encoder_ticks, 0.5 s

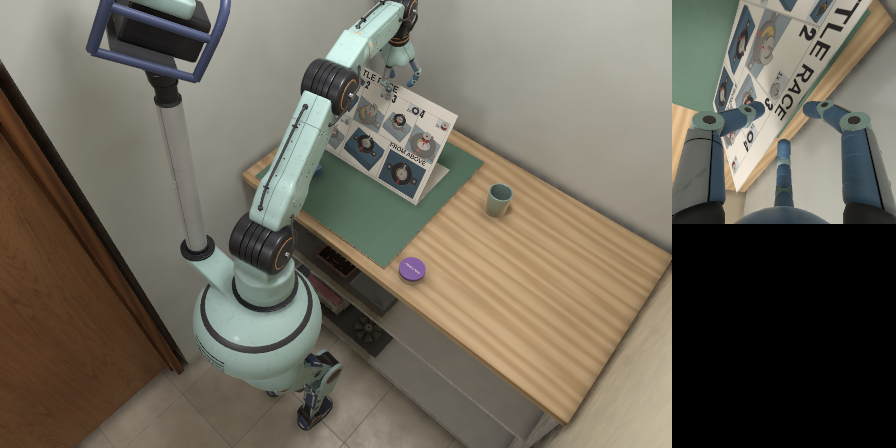R joints -14 39 50 -3 79 11, 632 145 287, 11 1 -99, 99 4 11, 53, tips 0 -33 146, 29 17 147, -33 19 146. Torso joints 296. Base. Camera -386 -577 1281, 43 40 -81, 69 -73 0
1893,2490,2619,2017,2943,2177,53,0,-33,146,29,17,147,-33,19,146,296,0,0,2048

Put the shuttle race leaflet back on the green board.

2021,2311,2943,2396,2656,1879,50,0,-34,146,28,16,147,-28,17,146,296,0,0,2048
